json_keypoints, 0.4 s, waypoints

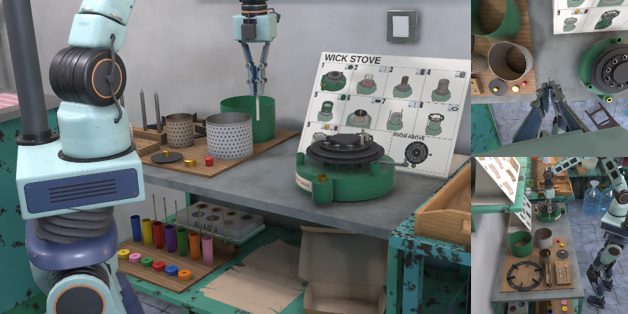R 458 280 1079, 0 0 -100, 75 -66 -1, 5. Base. Camera -43 -1182 1408, 27 91 -31, 95 -30 -5
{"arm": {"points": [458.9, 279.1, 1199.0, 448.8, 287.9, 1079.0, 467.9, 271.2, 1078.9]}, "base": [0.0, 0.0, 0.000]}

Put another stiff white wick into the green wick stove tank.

{"arm": {"points": [573.8, 177.1, 1209.0, 565.5, 183.2, 1089.1, 580.9, 170.4, 1089.0]}, "base": [-0.1, 0.1, 0.000]}
